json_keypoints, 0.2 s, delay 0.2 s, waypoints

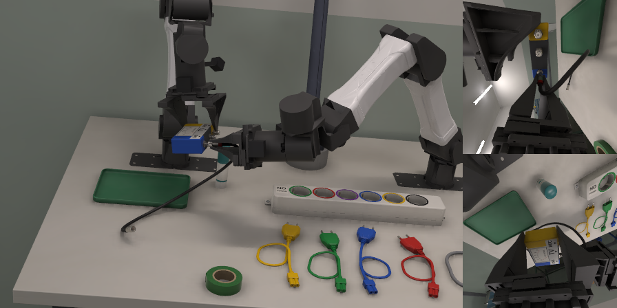R 192 -247 150, 20 14 -97, 23 95 19, 60. L 289 -214 157, -22 -96 -19, 32 12 -94, 10. Camera 1625 -232 762, -91 3 -42, 0 100 8
{"right": {"points": [167.9, -263.5, 266.4, 182.4, -284.7, 142.6, 200.9, -208.8, 157.3]}, "left": {"points": [315.4, -99.8, 179.9, 293.3, -212.7, 142.6, 283.9, -216.2, 170.7]}}

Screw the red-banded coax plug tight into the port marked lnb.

{"right": {"points": [166.3, -262.5, 266.6, 182.1, -278.7, 143.7, 198.1, -212.3, 156.7]}, "left": {"points": [312.3, -98.0, 179.9, 295.1, -214.1, 153.0, 277.2, -211.8, 161.8]}}
